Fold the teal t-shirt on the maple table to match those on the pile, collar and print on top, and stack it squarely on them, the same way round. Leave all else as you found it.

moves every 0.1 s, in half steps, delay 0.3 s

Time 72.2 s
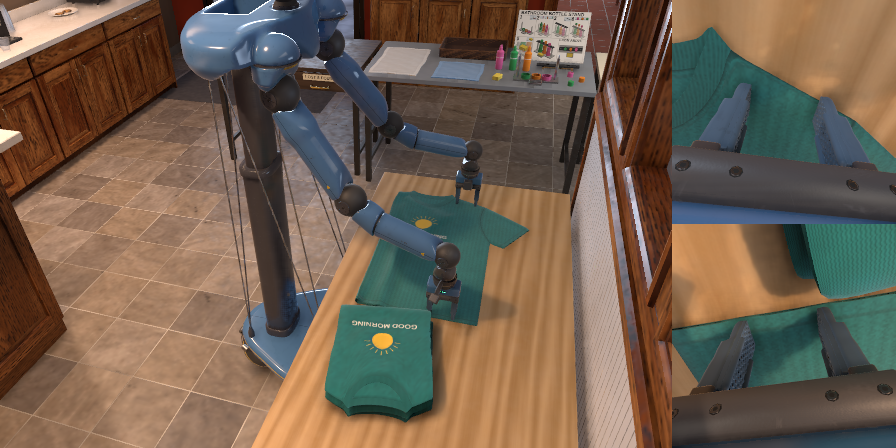C536 R564810554500600500405500530060e498725591 L612810705500600500595500470059e537725714

R497504500500500500495 L497504500500500500496
R496504502500500500490 L496504502500500500490
R493506502500500500490 L496504502500500500490
R492506503500500500490 L493504502
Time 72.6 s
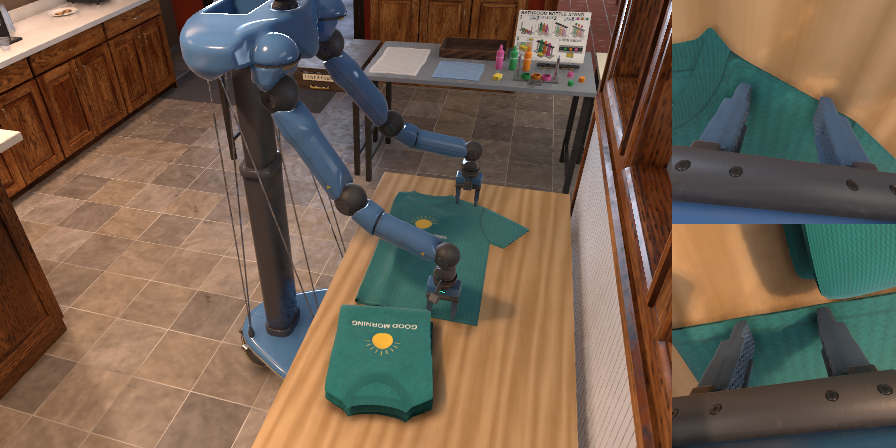C536 R564810554500600500405500530060e498725591 L612810705500600500595500470059e537725714

R493504502500500500497 L493504502500500500497
R493506502501500501492 L494504500500500500493
R493506502 L494504500
R493506502500500500497 L493504502500500500497
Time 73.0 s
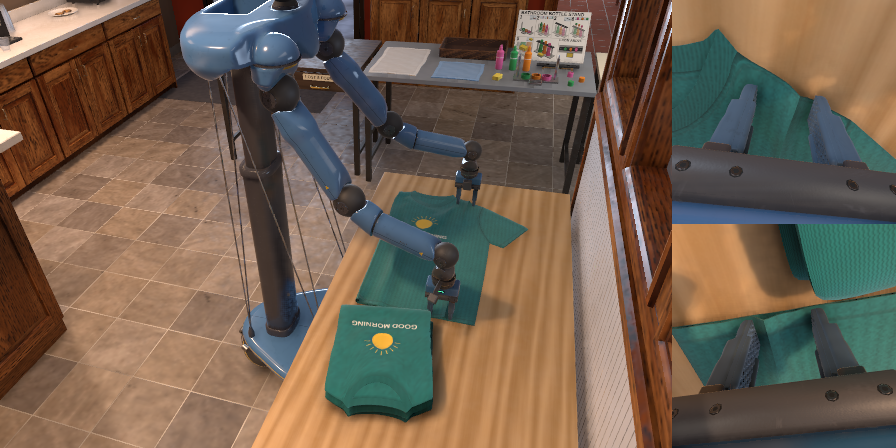C536 R563810555501600500405501530047e496726592 L611810706500600500595500470047e536726714

R492506503
R492504503501500501496 L493504502499500501496
R492506503 L493504502
R493506502500500500496 L494504503501500501496
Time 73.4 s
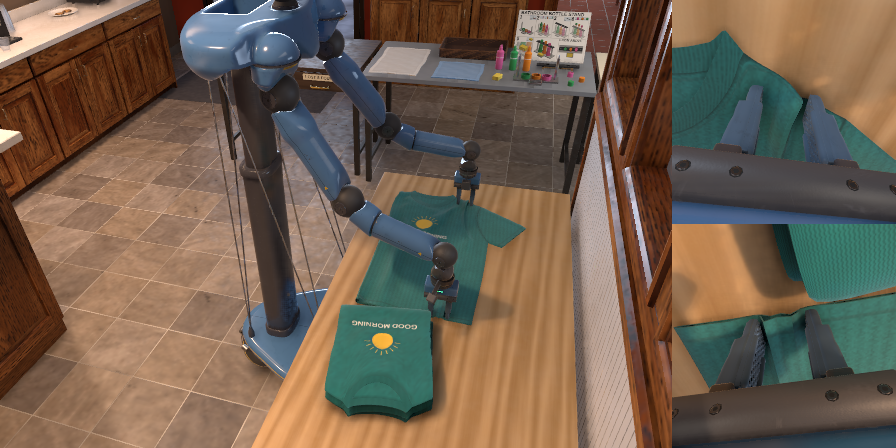C536 R562810555501600500405501530039e495727592 L611810706501600500595499470039e535727714

L494504503
R493506502500500503496 L493504502500500500496
R492506503 L493504502
R492506503500500500496 L493504502500500500496
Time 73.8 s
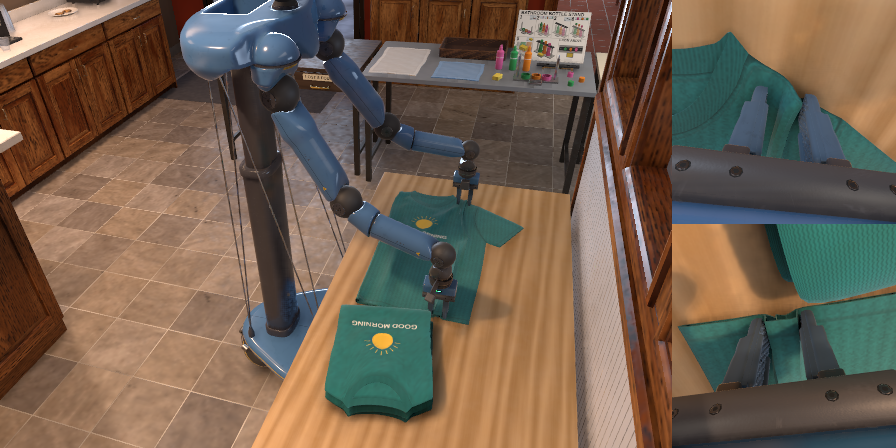C536 R561810555501600500405501530031e494728593 L610810706500600500595500470031e534727714

R492504503 L493504502
R492504503501500501496 L493504502500500500496
R493506502 L493504502
R493506502501500501496 L493504502501500501496
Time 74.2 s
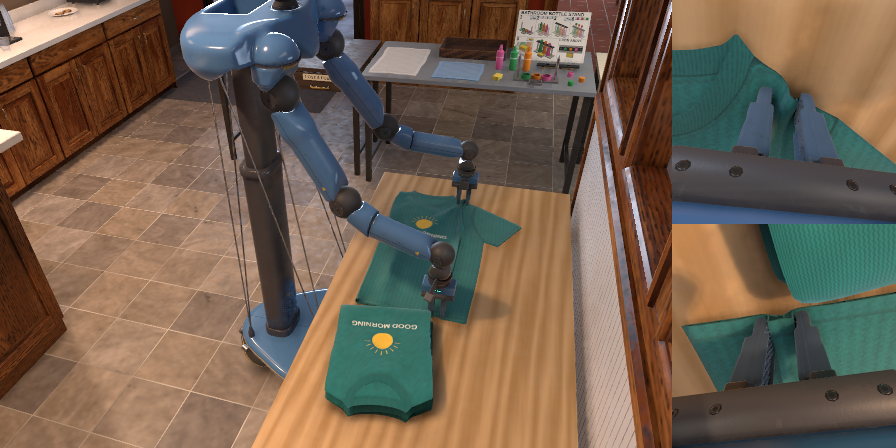C536 R560810555501600499405501530023e493729593 L609810706500600500595500470023e532728714

R492506503 L493504502
R492506503500500500495 L493504502500500500496
R492506503 L492504503
R490506502501500501495 L492504503499500501494
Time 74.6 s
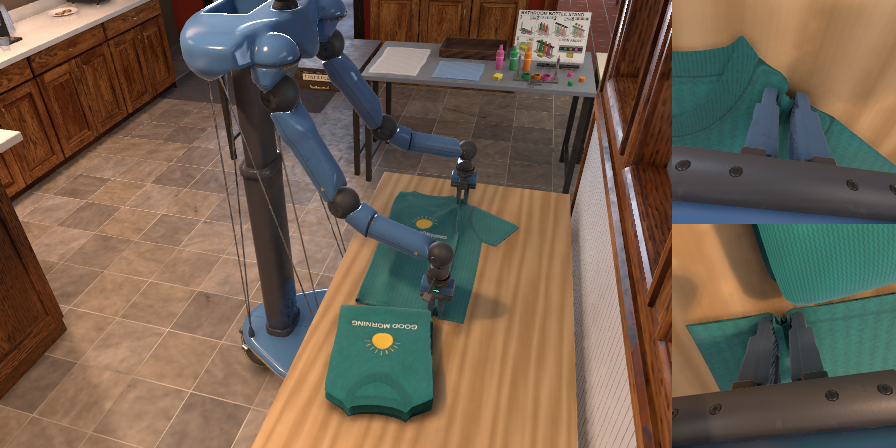C536 R559810556500600500405500530016e492729594 L608810707500600500595500470015e531729715

R489506503501500501495 L492504503500500503494
R490506502 L492504503
R493506502
L496504502500500500500
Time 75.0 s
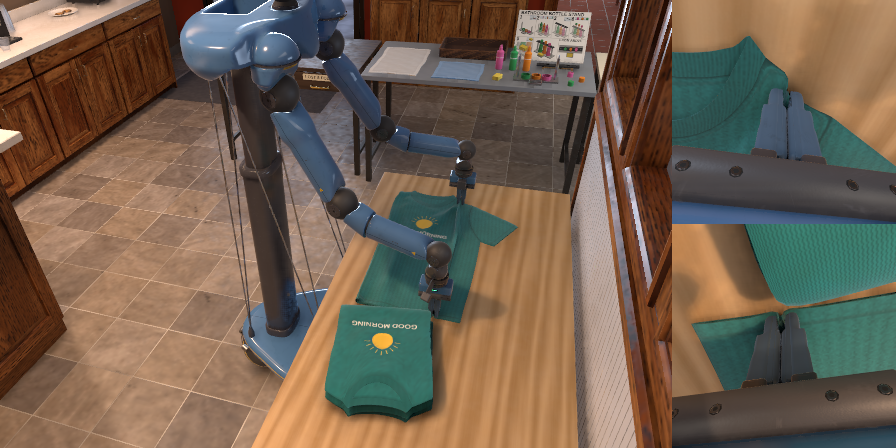C536 R558810556501600500405501530005e491730594 L607810707500600499595500470004e530730715

R494506503500500503490
hold
hold
hold
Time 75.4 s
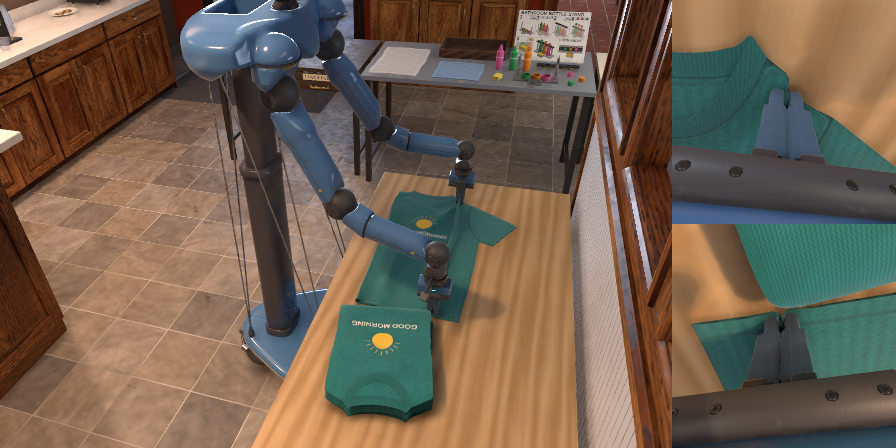C536 R558810556501600500405501530005e490731595 L606810707500600500595500470004e529730715

R493498502 L494498503
R490492502500500500500 L490492505
R489484500 L490484505
R487478502 L487478505
R486476503 L486474506500500497500
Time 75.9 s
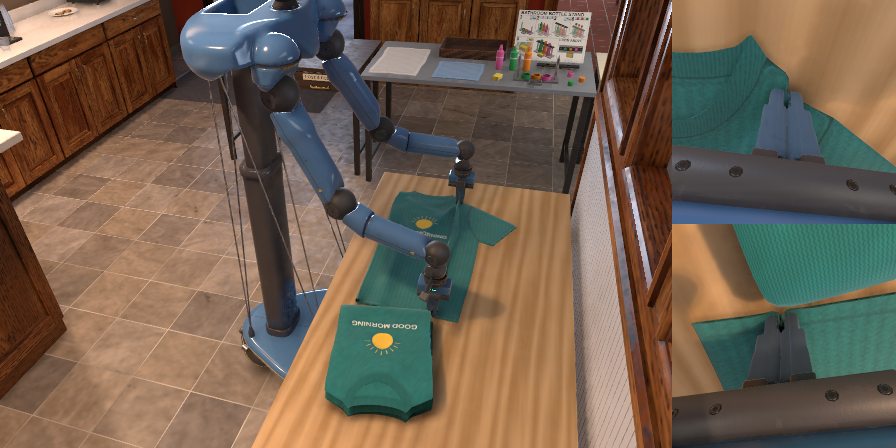C536 R557809557500600500405500530005e489732595 L605810707500600500595500470004e528731715

R485474502500500497500 L485474508
R483472504 L483472506
R482472505 L482472505500500500500
R482470505 L480470507499500499500
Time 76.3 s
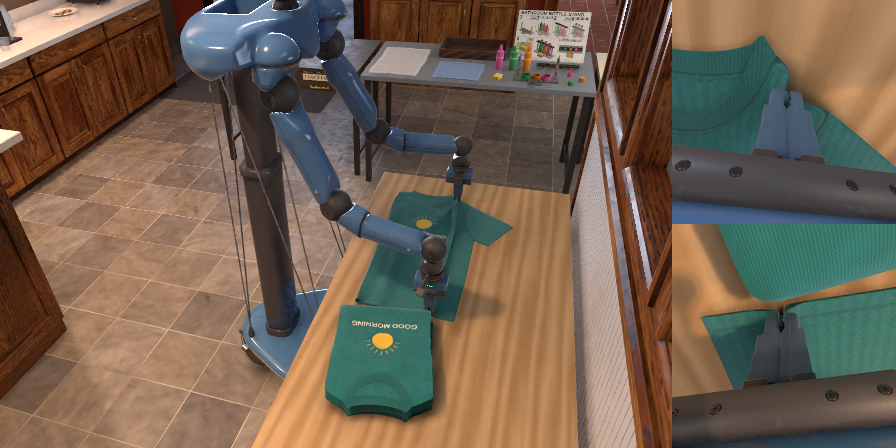C536 R554805557501600500405501530004e485734597 L603805709501600500595499470004e523734716

R478468507499500499500 L479470508
R476468508 L476468508500500497500
R473468508500500497500 L473468508
R473468508500500497500 L473468508500500497500
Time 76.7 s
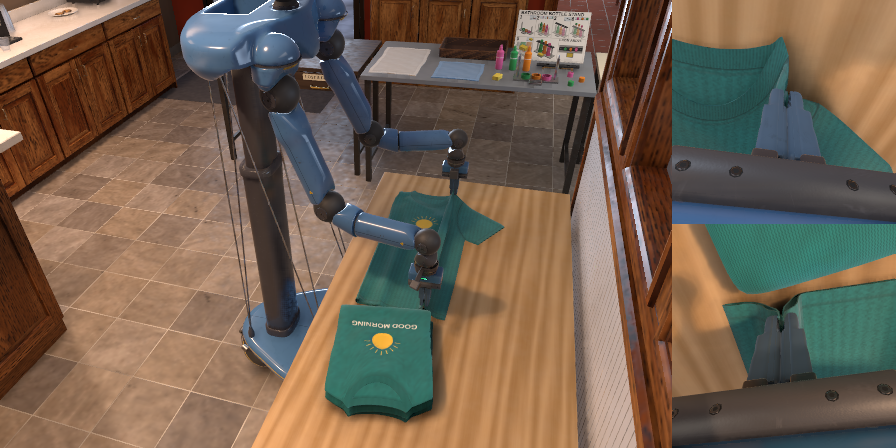C536 R550798558502600499405502530004e479736600 L599798710502600499595498470004e517736717

R475470507500500497500 L476468508
R475472507 L476472508499500499500
R475472507499502499500 L476472508499500499500
R476472508498502496500 L476472508500500497500
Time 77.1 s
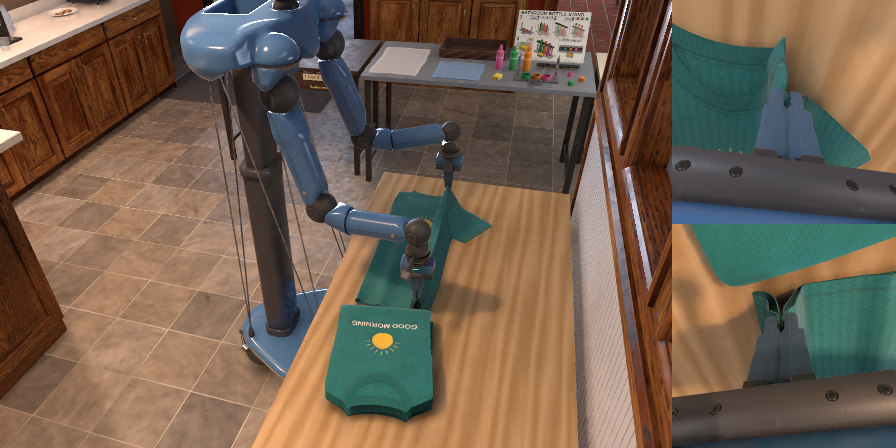C536 R544791560504600499405504530004e473739603 L593791712505600499595495470004e510739718

R478474507498500496500 L476474508500500497500
R479476505 L478476507498500496500
R479478505500500497500 L480478507
R482480505 L483482506500500497500
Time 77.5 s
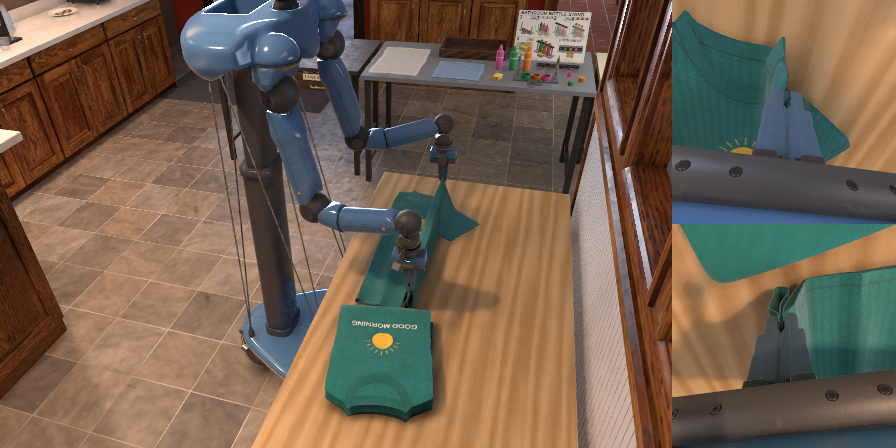C536 R539785562507600498405507530004e468740606 L588785713506600498595493470004e505740719

R485484505499500499500 L485484505
R487488505499500499500 L485486505499500499500
R489488503500500497500 L490488505
L494494503
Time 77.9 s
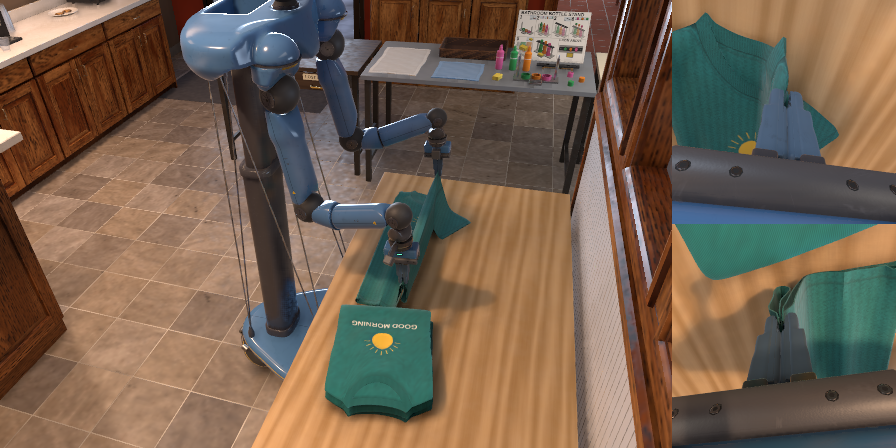C536 R535780563509600498405509530004e465741608 L583780715509600497595490470004e500741719

hold
hold
hold
R500500500499500499500
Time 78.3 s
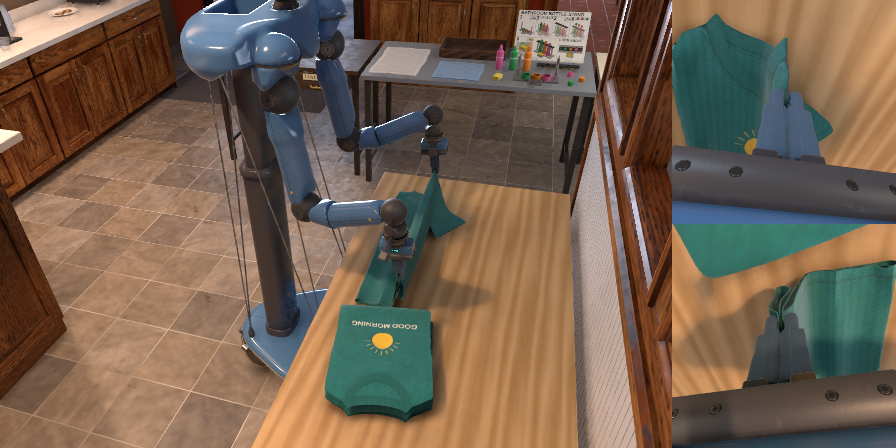C536 R533778564510599497405510530004e464741608 L581778716510599497595490470004e499741719

L500500500
Re497490503 Le494490500
R500500500e497480503 Le492480500
R500502500e494474503 L500502500e490474499
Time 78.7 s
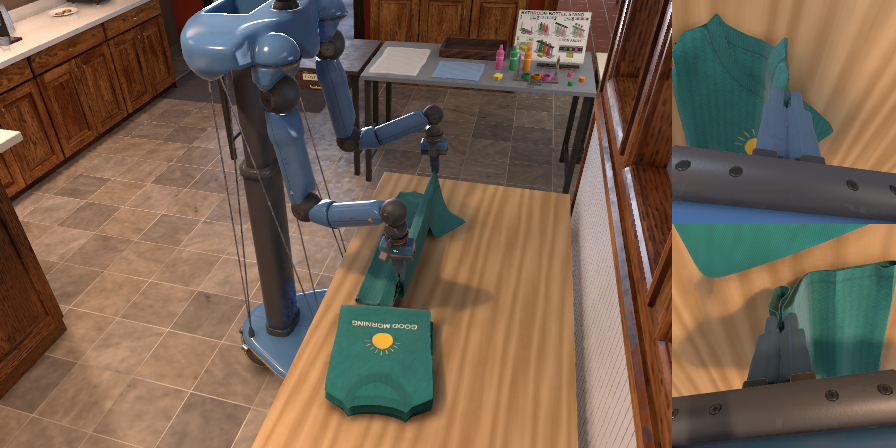C536 R533778564510599497405510530004e463741609 L582778715509599497595490470004e499741719

Re493470505 Le490470499
Re493466505 Le490466499
Re494464503 Le492464500
Re494464503 Le492464500
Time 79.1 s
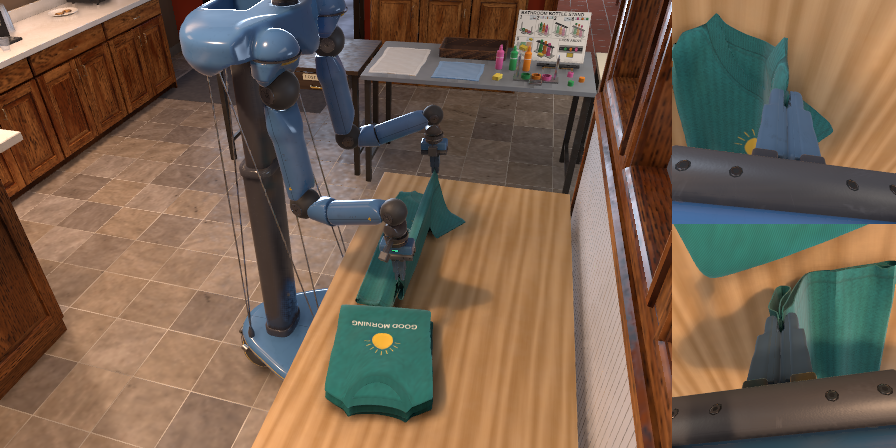C536 R533778564510599497405510530004e462736609 L582778715509599497595490470004e498736719

Re496466502 L499498501e492466500
Re497470503 Le494472500
R500498500e499478501 Le496478499
R500496500e499484501 L500498500
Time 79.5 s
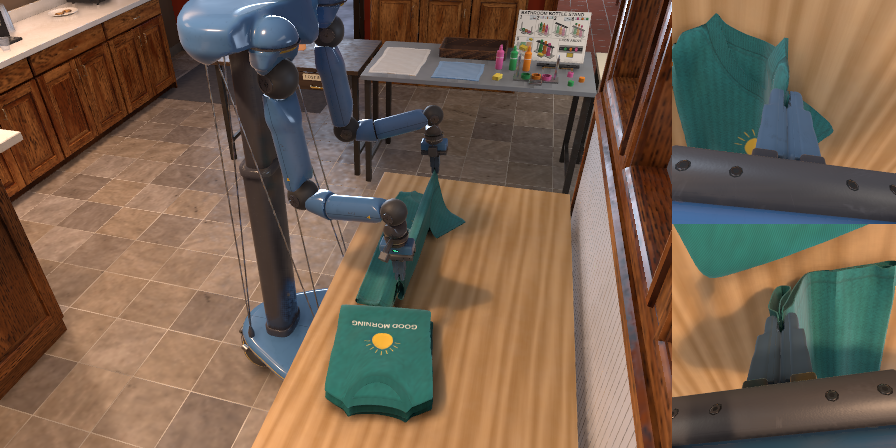C536 R533778564510599497405510530004e461728610 L582778715509599497595490470004e496728719

hold
hold
hold
hold
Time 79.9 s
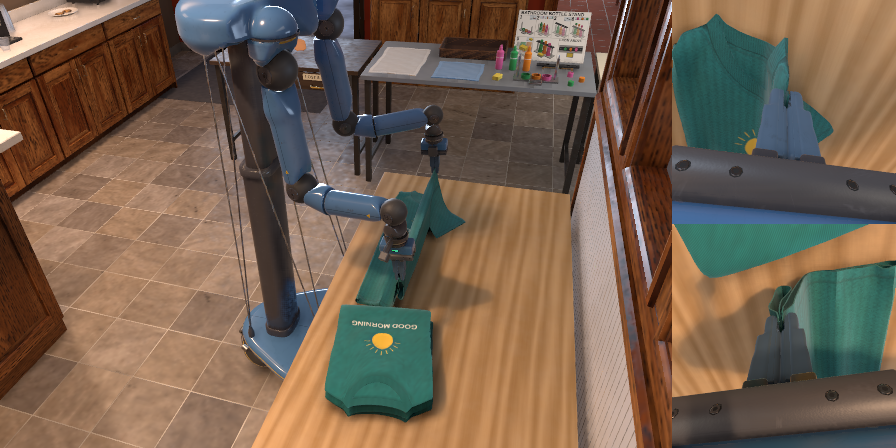C536 R533778564510599497405511530004e461724610 L582778716509600497595490470004e496724719

hold
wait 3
R494496500 L496494502
R490490502 L490490502
R487486505 L487486505
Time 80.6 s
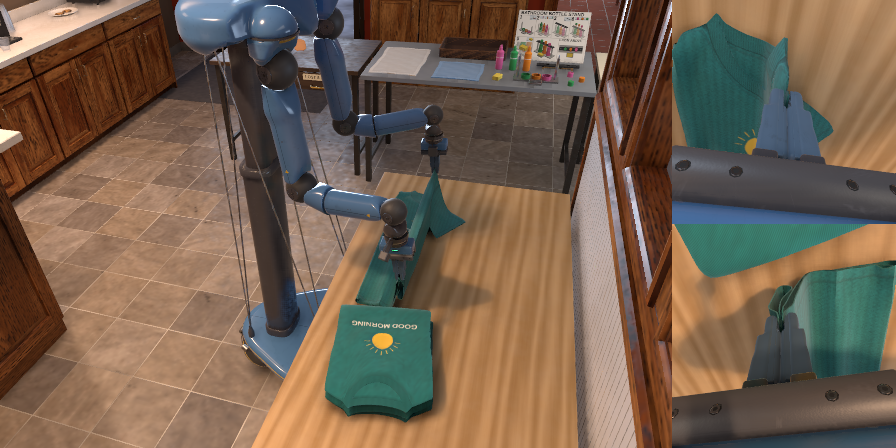C536 R533778564510599497405511530004e461724610 L582778715509599497595490470004e496724719

R486484503 L486484506
R483482504 L485482505
R482482505 L482482505
R480480507 L480480507
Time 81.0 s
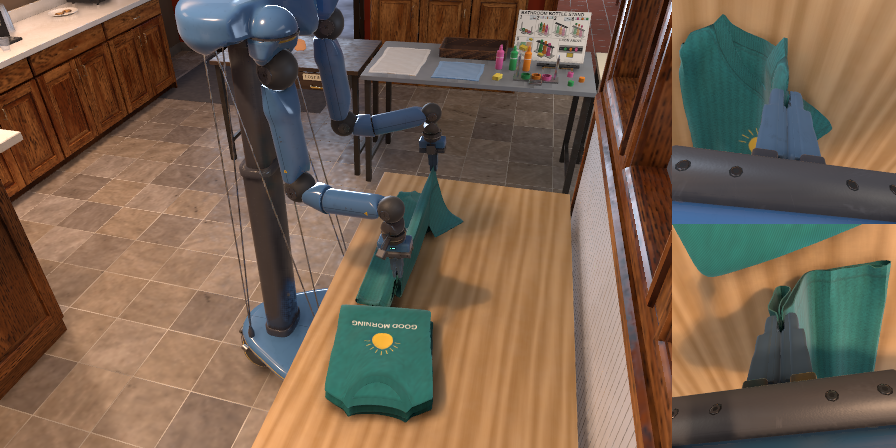C536 R530775564510599497405511530004e459725611 L579775716510599497595490470004e494724719

R480478507 L479478508
R478476507 L478476507
R475476507 L476476508
R473476508 L476476508
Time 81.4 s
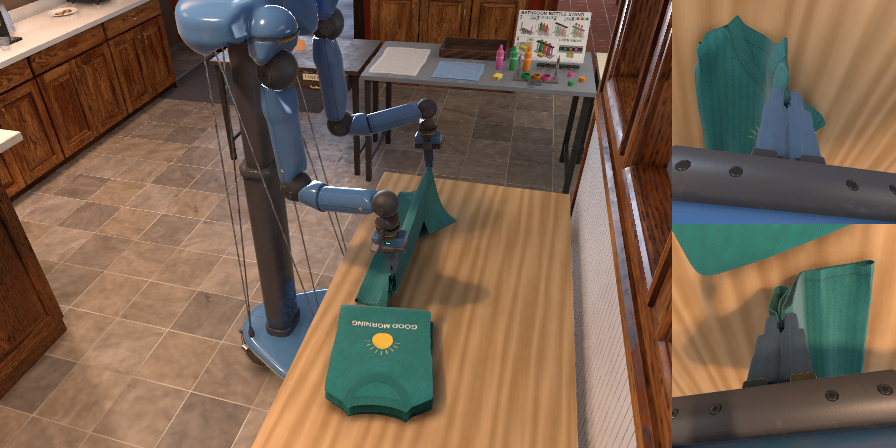C536 R526771566510599497405511530004e456725614 L575771718510599497595490470004e490725720

R473476508 L473476508
R473476508 L473476508
R473474508 L473474508
R473474508 L472476510
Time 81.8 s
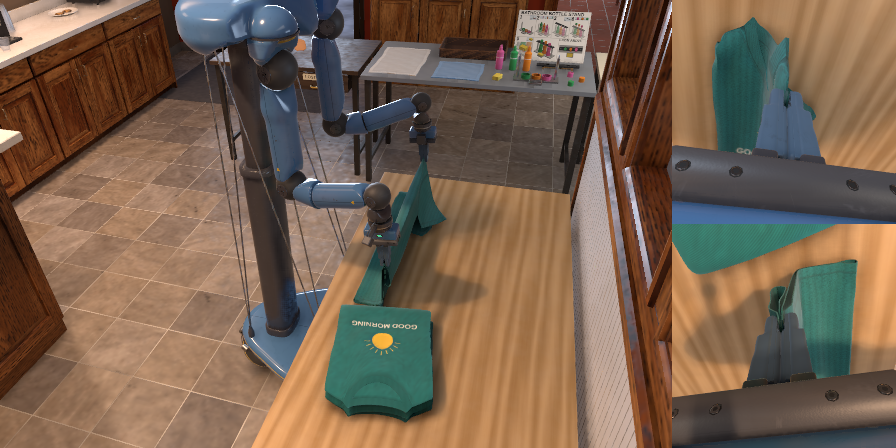C536 R521766568510599497405511530004e452725616 L569766719510599497595490470004e486725720

R473476508 L473476508
R473478508 L473476508
R475478507 L475478510
R476478505 L476480508
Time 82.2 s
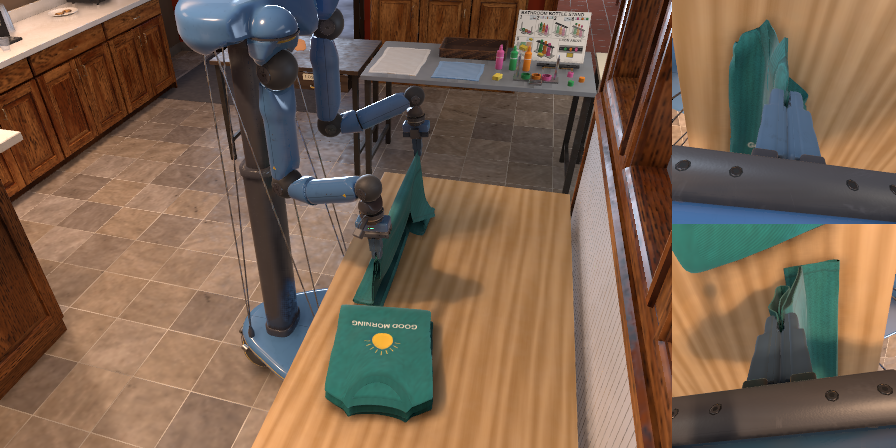C536 R515760569510599497405511530004e449725619 L563760721510599497595490470004e481725719

R476480508 L476480508
R478482507 L478480507
R479484505 L480482507
R482486505 L482486505
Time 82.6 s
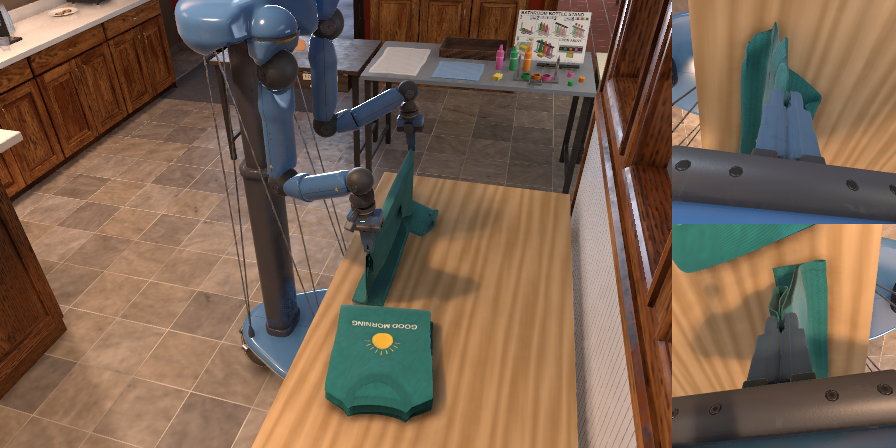C536 R509756571510599497405511530004e446725621 L558756723510599497595490470004e477725719

R485488505 L483488506
R487488505 L486488506
R489490503 L489492503
hold
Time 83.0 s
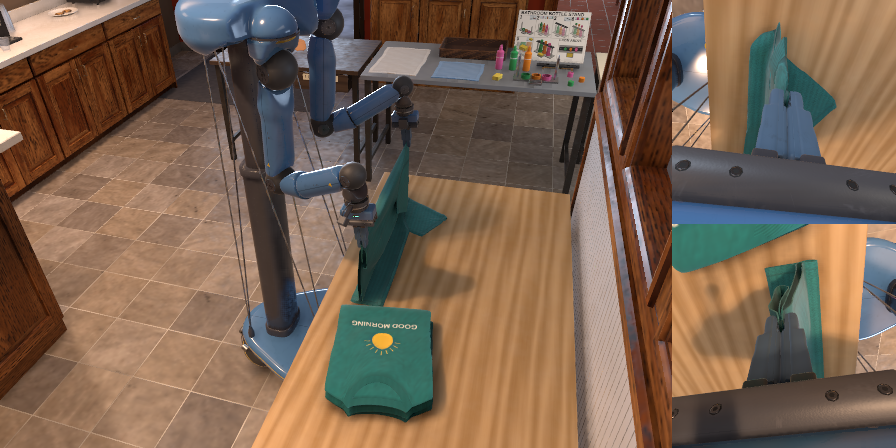C536 R505752572510599497405511530004e444724623 L554752724510599497595490470004e475725719

R497498500 L499498501
hold
hold
hold
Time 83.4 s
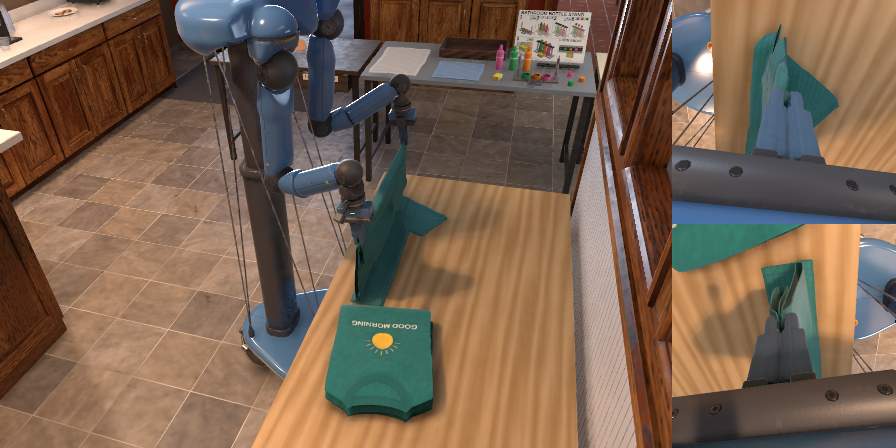C536 R503751573510599497405511530004e443724624 L552751725510599497595490470004e474724718

hold
hold
hold
hold
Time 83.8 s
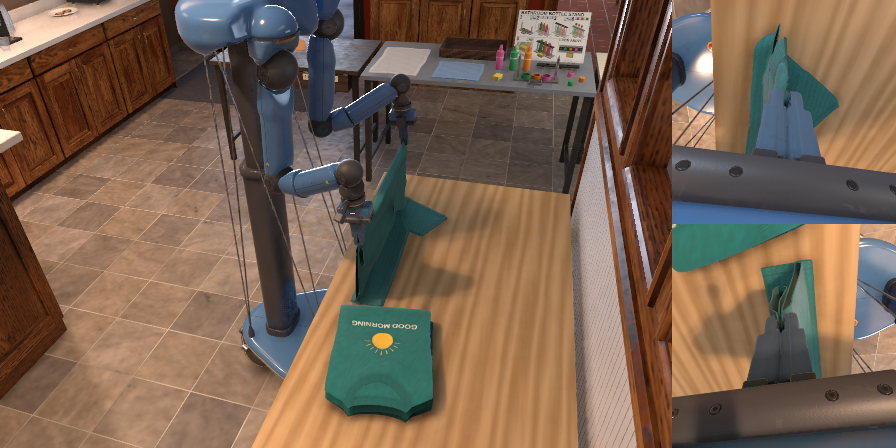C536 R503751573510599497405511530004e443724624 L552751725509599497595490470004e474724718

hold
hold
hold
hold
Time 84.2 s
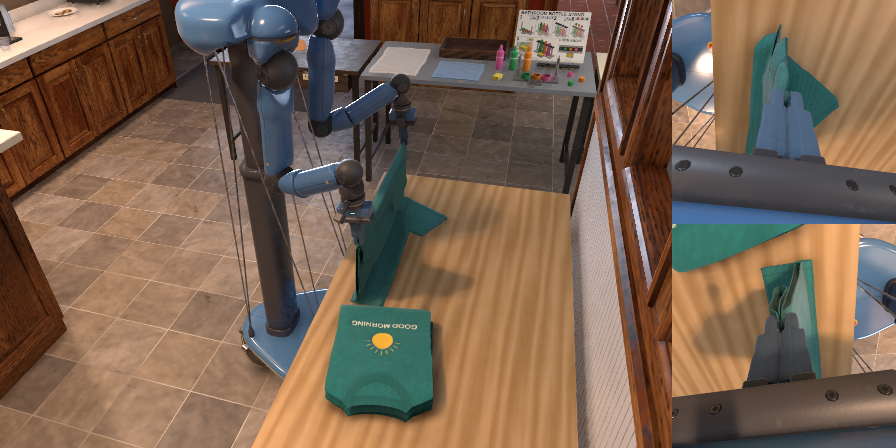C536 R503751573510599497405511530004e443724624 L552751725509599497595490470004e474724718

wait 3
R501506499 L501506499
R503514500 L503512500
R504516498 L504516498
R506516497 L507518498
R510518495 L510518498
R515518495 L514518497
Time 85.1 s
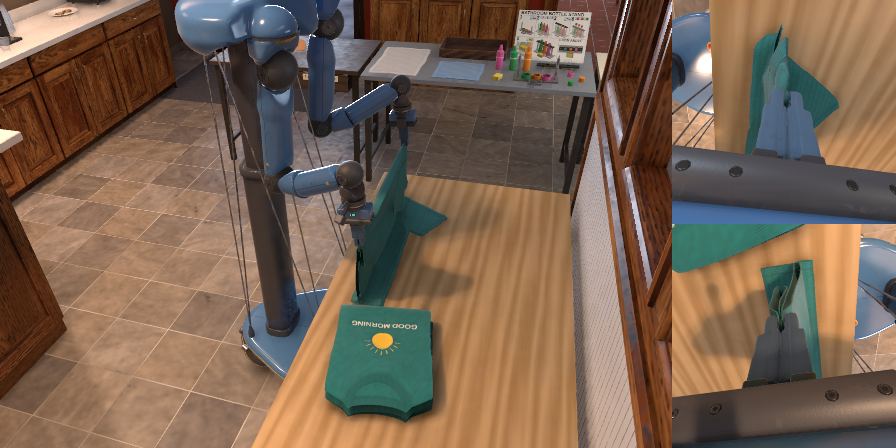C536 R504753573510599497405510530004e443724624 L553753725509599497595490470004e473724718

R520518493 L520518493
R524518492500500503500 L524518492
R527518492 L527518492501500501500
R528520490 L527520492
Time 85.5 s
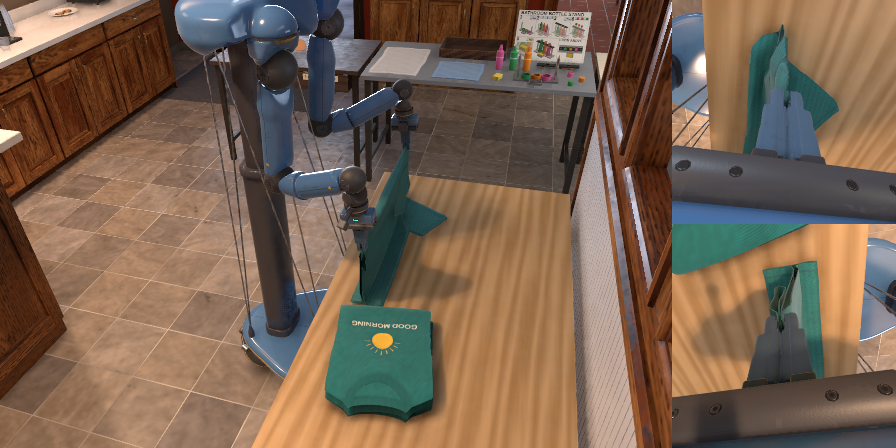C536 R507757572510599497405510530004e444724623 L555757724509600497595490470004e475725719

R528522490500500500500 L527522492501500501500
R527522492501500501500 L528522493
R527522492 L527522492500500503500
R527524492 L528524490
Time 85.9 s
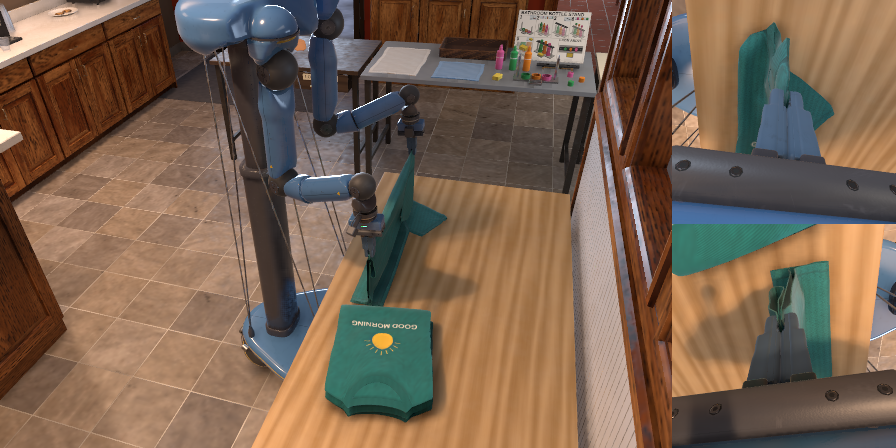C536 R513762570508600497405509530004e448725619 L561762722508600497595491470004e480725719

R527526492499500501500 L528526490
R528524490500500503500 L527524492501500501500
R527524492 L525524493
R527524492500500503500 L525524493500500503500
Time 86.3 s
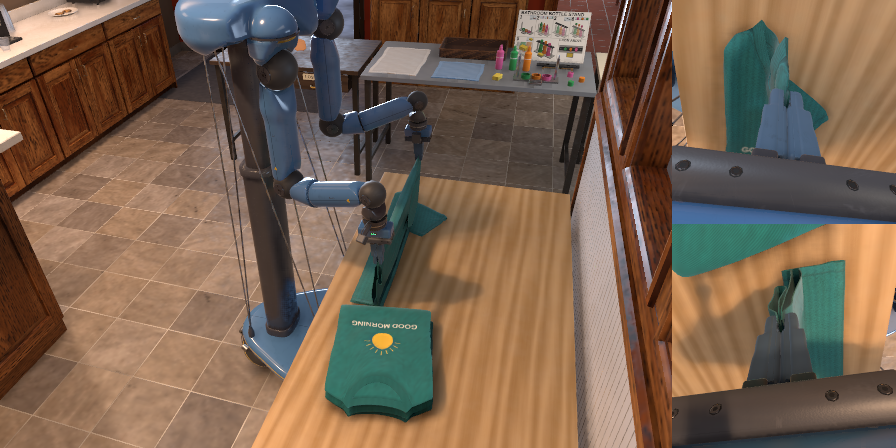C536 R519768568507600498405507530004e452725616 L567768720506600498595493470004e486725720

R524524492 L525524493
R524522492 L525522493501500501500
R522522493501502501500 L522522493
R520520493 L520520493501500501500
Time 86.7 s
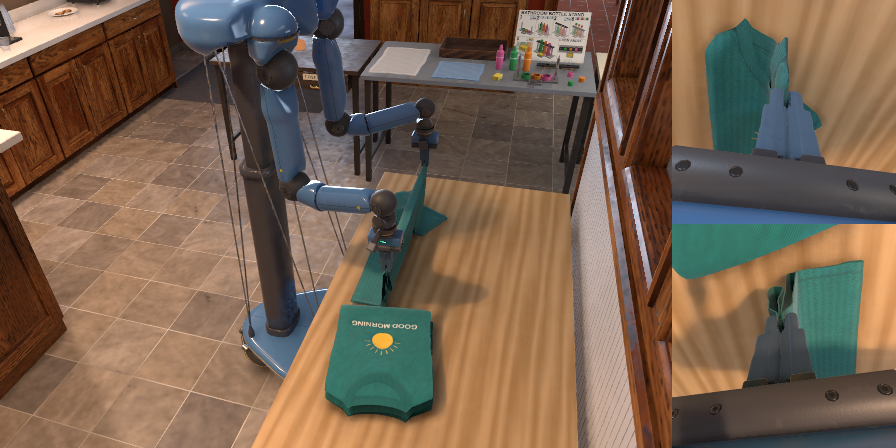C536 R525773566505600498405505530004e458725612 L573773718505600498595495470004e492725720

R518518492 L520518493
R517516494499500501500 L517516494499500501500
R515516495500500503500 L515516495
R514514497 L514514497501500501500
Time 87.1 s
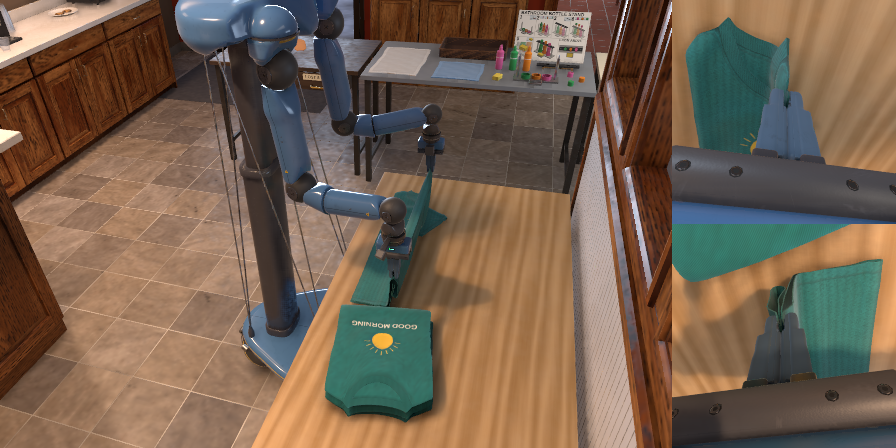C536 R530778565504600499405504530004e462724610 L578778717503600499595497470004e497724719

R511512497 L511512497
R510508495 L510508498
R506504497500500500500 L506504500
hold
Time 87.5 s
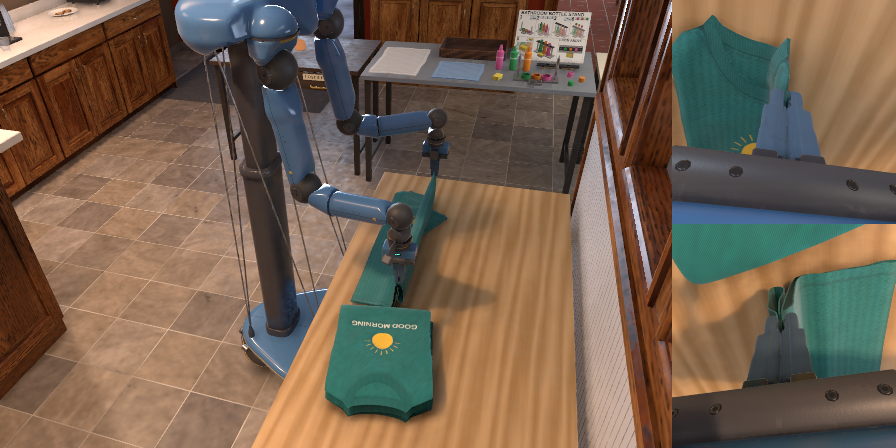C536 R533782564502600500405502530004e465723608 L582782715502600500595498470004e501723719

hold
hold
hold
hold
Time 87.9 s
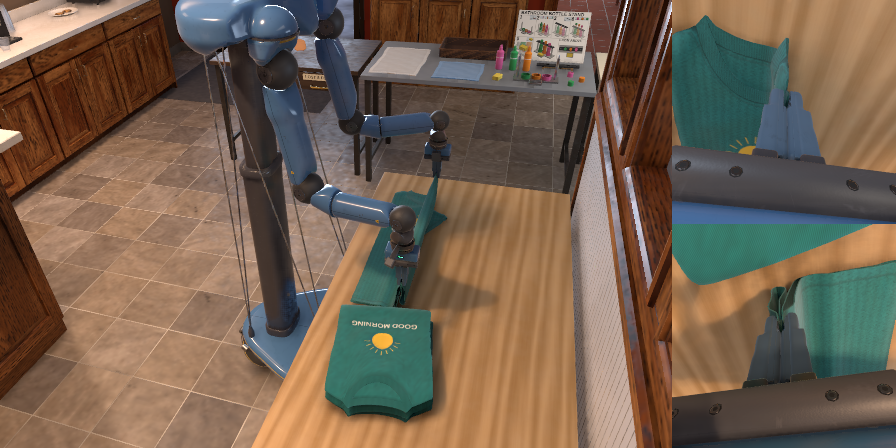C536 R534783563502600500405502530004e466723607 L583783715502600500595498470004e502723719

L500498500
R500498500
Re501514499 Le503514500
Re501524499 L500498500e503524500
Re501528499 Le503528500
Re501530499 Le503530500
Re504536498 Le503536500
